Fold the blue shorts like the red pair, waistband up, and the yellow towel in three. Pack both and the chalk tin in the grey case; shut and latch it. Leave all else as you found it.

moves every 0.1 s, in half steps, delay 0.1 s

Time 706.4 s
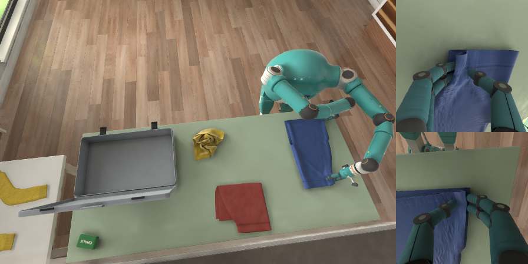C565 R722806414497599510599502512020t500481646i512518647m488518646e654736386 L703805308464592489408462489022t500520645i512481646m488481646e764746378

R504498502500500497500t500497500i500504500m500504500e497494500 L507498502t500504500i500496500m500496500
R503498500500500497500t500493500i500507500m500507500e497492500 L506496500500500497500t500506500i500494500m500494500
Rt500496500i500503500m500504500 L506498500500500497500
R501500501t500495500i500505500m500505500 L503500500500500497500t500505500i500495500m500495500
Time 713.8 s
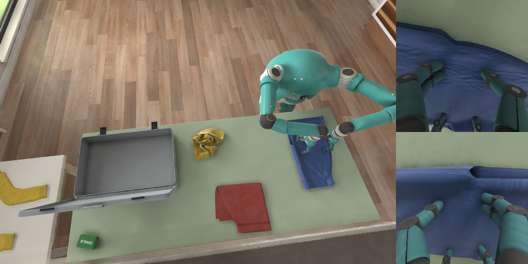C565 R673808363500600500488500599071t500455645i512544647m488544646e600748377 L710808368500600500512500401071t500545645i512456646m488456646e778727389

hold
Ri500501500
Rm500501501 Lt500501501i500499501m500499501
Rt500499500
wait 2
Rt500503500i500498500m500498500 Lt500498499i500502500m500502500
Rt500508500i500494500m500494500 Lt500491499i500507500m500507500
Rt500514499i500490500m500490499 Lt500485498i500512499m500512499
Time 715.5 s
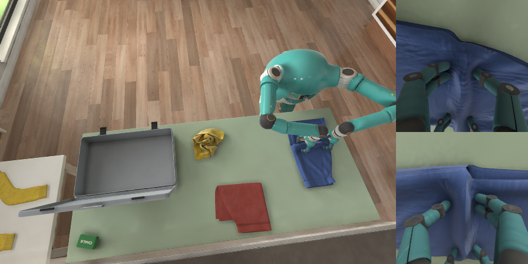C565 R673809363500600501488500599046t500469645i512532646m488532646e600748377 L709809368500600501512501401045t500531645i512469646m488469646e778728389

Ri500506501m500506501 Lt500507500i500493501m500493501
R499506501t500495500i500506501m500506501 Li500493501m500493501
Ri500506501m500506501 Lt500504500
R499508501t500502500i500499501m500499501 Lt500498500i500501501m500500501
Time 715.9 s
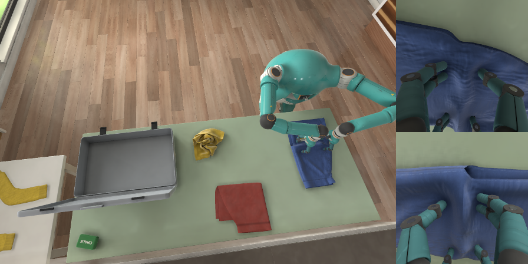C565 R673808363500600500488500599057t500461646i512536646m488535646e600748377 L709809368500600500512501401058t500539645i512464646m488464646e778728389

Rt500508499i500494500m500494500 Lt500491499i500506500m500506500
Rt500515498i500489499m500489499 Lt500484498i500511499m500511499
Rt500518497i500487498m500487498 L501506501t500481497i500514498m500514498
Rt500516497i500487498m500487498 Lt500484497i500514498m500514498
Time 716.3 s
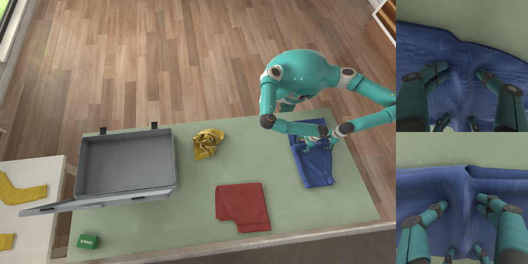C565 R673808364500600500488500599049t500466645i512533646m488532646e600748377 L709809368500600501512501401049t500533645i512467646m488468646e778728389

Rt500509498i500491499m500491499 Lt500492499m500509499
Rt500503500i500496500m500496500 L501506499t500498500i500505500m500504500
R500506500t500496501i500502501m500502501 Lt500505502i500498501m500498501
Rt500491503i500507502m500507502 Lt500510503i500492502m500492502
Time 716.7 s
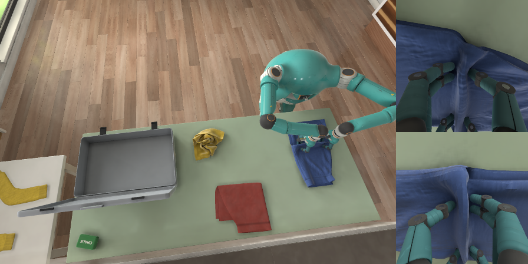C565 R673809363500600500488500599026t500479643i512522644m488522644e600748377 L709809368500600501512501401024t500520643i512479644m488479644e778728389

Rt500490502i500508502m500509502 Lt500511502i500491502m500491502
Rt500491502i500509502m500510502 Lt500510502i500490502m500490502
Rt500493501i500509502m500509502 Lt500508501i500490502m500491502
R499508501t500495501i500509502m500509502 Lt500506501i500491502m500491502
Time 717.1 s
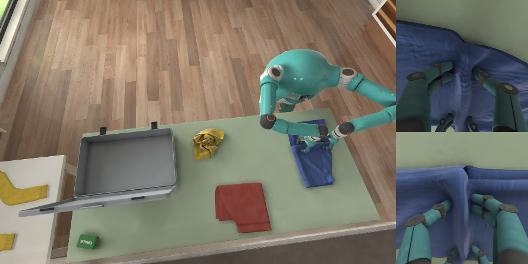C565 R673809363500600500488500599039t500470645i512526645m488526645e600748377 L710809368500600500512500401038t500529645i512474645m488474645e778728389

Ri500508502m500508502 Li500492502m500492502
Rt500502500i500500501m500500501 Lt500498500i500500501m500499501
R499508501t500510498i500494499m500494499 Lt500489498i500507499m500506499
Rt500516496i500489498m500489498 Lt500482496i500512498m500512498
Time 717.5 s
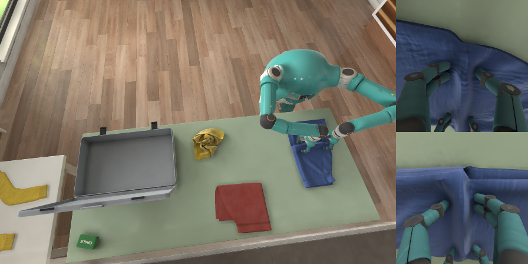C565 R673808363500600500488500599045t500468646i512529646m488529646e600748377 L709809368500600500512500401045t500533646i512471646m488471646e778728389

Rt500517495i500487497m500487497 L500506500t500481494i500515497m500514497
Rt500515495i500487497m500487497 Lt500484495i500514497m500514497
Rt500508498i500492499m500492499 L501506499t500492499i500509499m500509499
Rt500501501i500497501m500497501 Lt500499502i500503501m500503501
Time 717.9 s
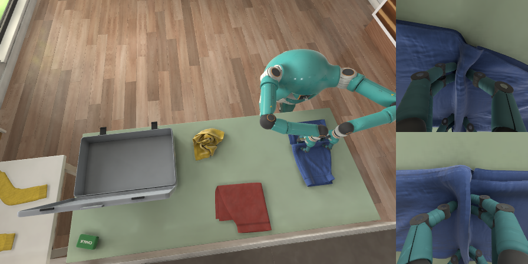C565 R673809363500600500488500599015t500485641i512517643m488517643e600748377 L709809368500600501512501401012t500513640i512484644m488484643e778728388

R499506501t500498503m500500502 Lt500503503
Rt500497503i500501502m500501502 L501506499i500500501
R499508499m500502502 L501508499t500502501m500499501
Rt500498501i500502501 Lt500502501i500499501m500498501
Rt500496501i500504501m500505501 Lt500505502i500496502m500495502
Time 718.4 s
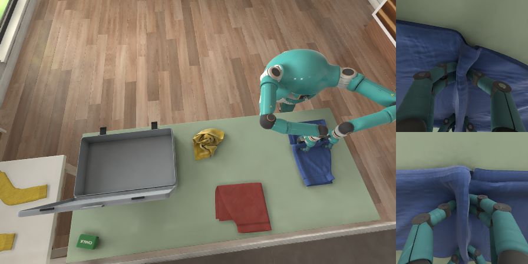C565 R673809363500600500488500599016t500483644i512516645m488515645e600748377 L709809368500600500512500401013t500516643i512485645m488485644e778728388

Rt500493502i500507502m500507502 Lt500508502i500493502m500492502
Ri500508502m500508502 Lt500508502i500492502m500491502
R499508501t500494501i500508502m500509502 Lt500508501i500491502m500490502
Rt500495501i500509502m500509502 L501506501t500507501i500490502m500491502
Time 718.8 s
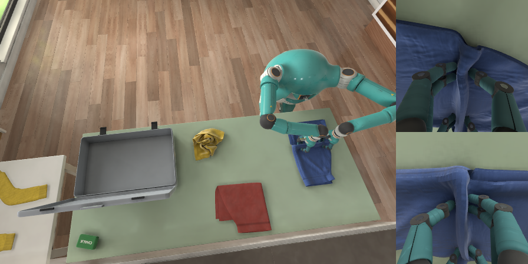C565 R673809363500600500488500599023t500478645i512518645m488518645e600748377 L709809368500600500512500401022t500521645i512482645m488482645e778728388

R499508501t500495501i500509502m500509502 Lt500506501i500490502m500491502
Rm500509502 Lt500505501i500491502m500492502
Rt500502500i500501501m500501501 Lt500498500i500499501m500499501
R499508501t500509498i500495500m500495500 Lt500490497i500507499m500506499
